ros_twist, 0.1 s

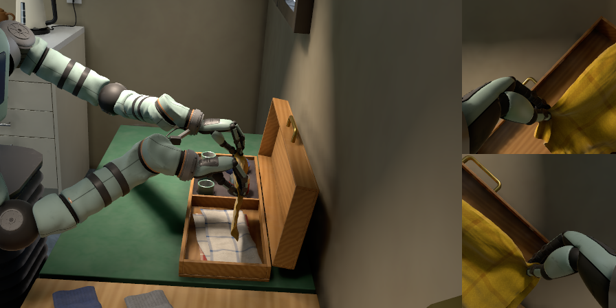R 692 -166 978, 61 10 -79, 79 -1 61, 0, tips 13 30 106, 19 42 105, 2 41 106. L 692 24 985, 61 -4 -79, -79 2 -61, 0, tips 14 -33 106, 20 -42 105, 4 -40 106. Base. Camera 630 -1145 1483, 3 92 -40, 100 0 8

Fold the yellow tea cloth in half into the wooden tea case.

right_twist: {linear: {x: 0.066, y: -0.020, z: -0.017}, angular: {x: 0.20, y: 0.22, z: 0.09}}
right_gripper: {position: 0.000}
right_thumb: {thumb_x: 0.000, thumb_y: 0.000, thumb_z: 0.000}
right_index: {index_x: 0.000, index_y: 0.000, index_z: 0.000}
right_middle: {middle_x: 0.000, middle_y: 0.000, middle_z: 0.000}
left_twist: {linear: {x: 0.066, y: -0.030, z: 0.009}, angular: {x: 0.12, y: 0.28, z: 0.00}}
left_gripper: {position: 0.000}
left_thumb: {thumb_x: 0.000, thumb_y: 0.000, thumb_z: 0.000}
left_index: {index_x: 0.000, index_y: 0.000, index_z: 0.000}
left_middle: {middle_x: 0.000, middle_y: 0.000, middle_z: 0.000}
cmd_vel: {linear: {x: 0.000, y: 0.000}, angular: {z: 0.00}}
